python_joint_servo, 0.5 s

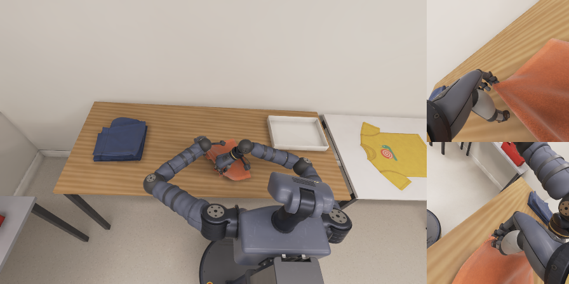R joints 71 3 -75 90 84 -69 -23, 410 170 93, 0 0 -100, -23 97 0, 1, tips 14 34 125, 22 50 126, 1 51 126, -13 47 122, -27 49 109. L joints 64 56 -70 107 43 -72 62, 584 276 56, 2 1 -100, -99 -16 -2, 71, tips 15 -5 124, 21 -87 124, 5 -95 123, -12 -85 121, -28 -87 109. Torso joints 626. Base. Camera -177 284 1152, 60 -5 -80, 1 -100 7
right.servo_j([1.240, 0.060, -1.305, 1.566, 1.473, -1.200, -0.399])
right.gripper.move(0.001)
right.move_thumb(0.014, 0.034, 0.125)
right.move_index(0.022, 0.050, 0.126)
right.move_middle(0.001, 0.051, 0.126)
right.move_ring(-0.013, 0.047, 0.122)
right.move_little(-0.027, 0.049, 0.109)
left.servo_j([1.115, 0.981, -1.225, 1.863, 0.743, -1.259, 1.083])
left.gripper.move(0.071)
left.move_thumb(0.015, -0.005, 0.124)
left.move_index(0.021, -0.087, 0.124)
left.move_middle(0.005, -0.095, 0.123)
left.move_ring(-0.012, -0.085, 0.121)
left.move_little(-0.028, -0.087, 0.109)
torso.move(0.626)
base.move(0.000, 0.000, 0.000)

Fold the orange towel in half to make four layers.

right.servo_j([1.240, 0.060, -1.305, 1.566, 1.473, -1.200, -0.397])
right.gripper.move(0.000)
right.move_thumb(0.020, 0.076, 0.103)
right.move_index(0.018, 0.026, 0.113)
right.move_middle(0.005, 0.039, 0.120)
left.servo_j([1.119, 0.980, -1.222, 1.854, 0.749, -1.257, 1.073])
left.gripper.move(0.065)
left.move_thumb(0.016, -0.008, 0.124)
left.move_index(0.020, -0.088, 0.124)
left.move_middle(0.005, -0.088, 0.125)
left.move_ring(-0.012, -0.086, 0.121)
left.move_little(-0.027, -0.088, 0.109)
